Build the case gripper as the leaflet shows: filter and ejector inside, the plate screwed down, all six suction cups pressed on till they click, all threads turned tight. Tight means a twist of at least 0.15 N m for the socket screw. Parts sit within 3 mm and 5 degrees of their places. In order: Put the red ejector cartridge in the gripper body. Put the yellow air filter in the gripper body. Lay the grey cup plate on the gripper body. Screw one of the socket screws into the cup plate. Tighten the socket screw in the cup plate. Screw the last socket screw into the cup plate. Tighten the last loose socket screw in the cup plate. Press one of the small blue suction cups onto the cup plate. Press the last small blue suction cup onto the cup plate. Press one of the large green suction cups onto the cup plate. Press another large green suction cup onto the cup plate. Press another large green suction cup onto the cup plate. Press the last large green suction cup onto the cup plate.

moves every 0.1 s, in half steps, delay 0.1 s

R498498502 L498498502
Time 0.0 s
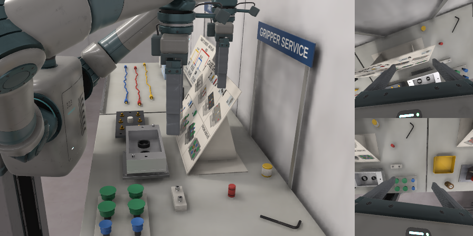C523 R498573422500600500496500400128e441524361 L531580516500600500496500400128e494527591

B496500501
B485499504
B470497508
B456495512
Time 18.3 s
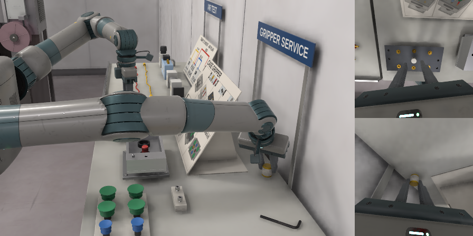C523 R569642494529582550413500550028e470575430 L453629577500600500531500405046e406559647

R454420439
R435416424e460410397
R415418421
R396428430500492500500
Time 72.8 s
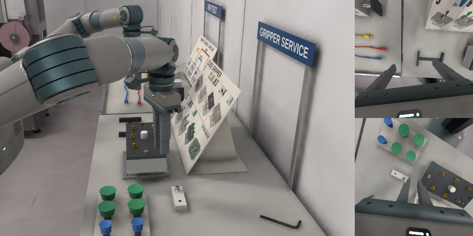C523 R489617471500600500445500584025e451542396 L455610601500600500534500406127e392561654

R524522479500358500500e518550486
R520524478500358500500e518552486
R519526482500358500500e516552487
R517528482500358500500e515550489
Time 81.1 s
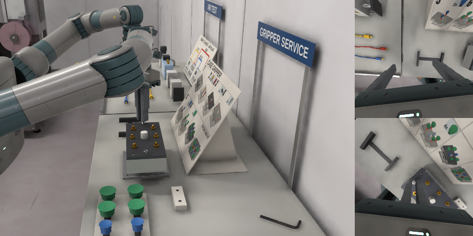C523 R470620532500600500572500430012e465555447 L455610601500600500534500406127e392561654

hold
hold
hold
hold
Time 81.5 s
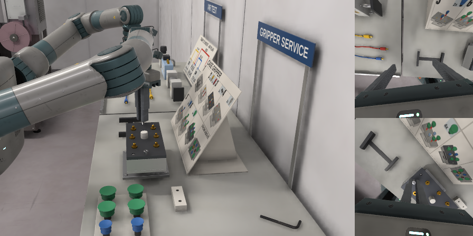C523 R470620532500600500572500430012e465555447 L455610601499600500534500406127e392561654

hold
R499500498
R499502498
R499504498
R499506498
hold
R499504498
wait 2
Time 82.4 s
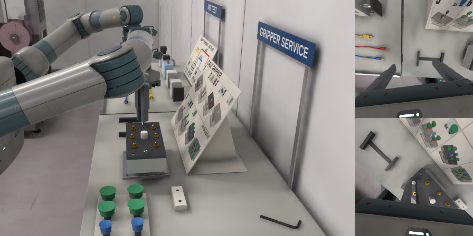C523 R470620532500600500572501430012e465555447 L455610601500600500534500406127e392561654

R500500498500500498500
R499500498
R499502498
R499504498
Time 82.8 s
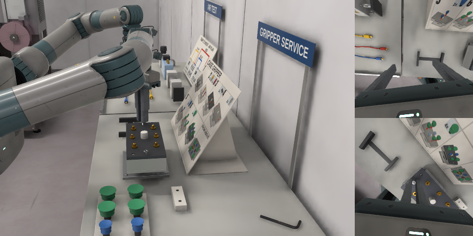C523 R470621532500600500572500430012e465555447 L455610601500600500534500406127e392561654

R499504498
R499504498
R499504498
R499504498
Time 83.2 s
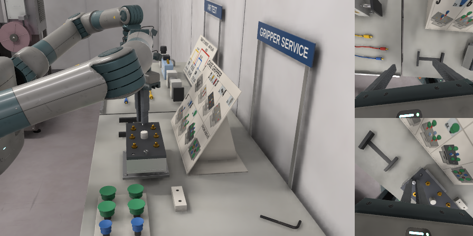C523 R470621532500600500572500430012e465556447 L455610601500600500534500406127e392561654

R499506498
R499506498
R499506498
hold
R499508498
R499506498
hold
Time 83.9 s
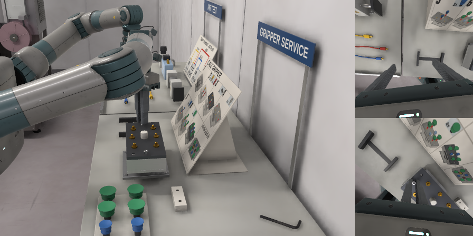C523 R470622532500600501572500430011e465556447 L455610601500600500534500406127e392561654

R497504497
R496504499502500500500
R499498498500500500500
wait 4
R499500498500544500500
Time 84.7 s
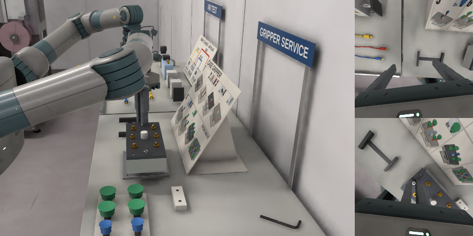C523 R470622532500600501572500430011e465556447 L455610601499600500534500406127e392561654

R499500498500590500500
R499500498500626500500e488470505
R498500500500638500500
R498500500502642500500
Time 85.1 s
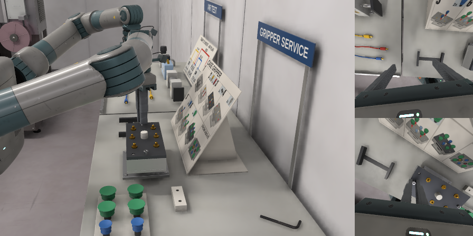C523 R470622532500600501541500409011e465554447 L455610601500600500534500406127e392561654

R498500500502642500500e484462506
R499500498502642500500
R499500498502642500500
R499500498502644500500
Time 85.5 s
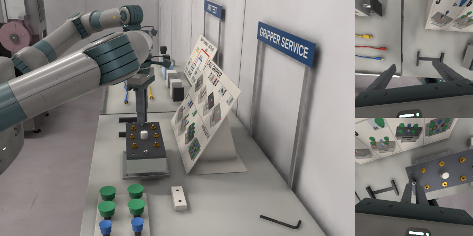C523 R470622532500600501463501407011e462547447 L455610601499600500534500406127e392561654

R499500498500644500500e478458513
R499500498500642500500
R499500498500642500500e472452520
R499500498500642500500
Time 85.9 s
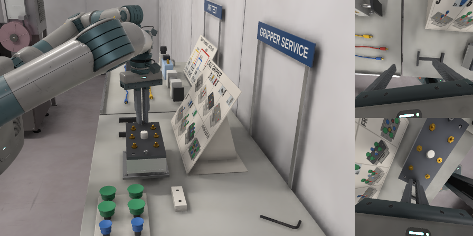C523 R470622532500600501407501463011e458540449 L455610601499600500534500406127e392561654

R499500498502642500500
R499500498502642500500e465452524
R499500498502642500500
R499500498500644502500
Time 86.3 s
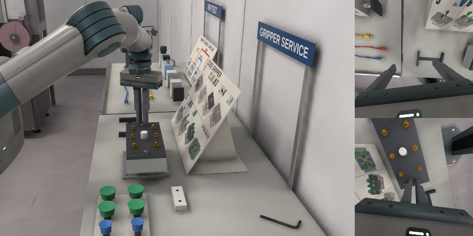C523 R470622532500600501405500531011e453532451 L455610601499600500534500406127e392561654

R500500498500644502500
R499500498500644502500e455454540
R499500498500642500500
R499500498500642500500
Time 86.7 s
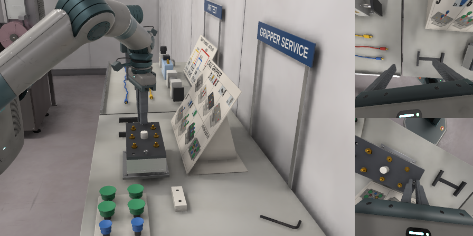C523 R470622532499600501467499594011e447524455 L455610601499600500534500406127e392561654

R499500498500642500500
R499500498500642500500
R499500498498642500500
R499500498498642500500
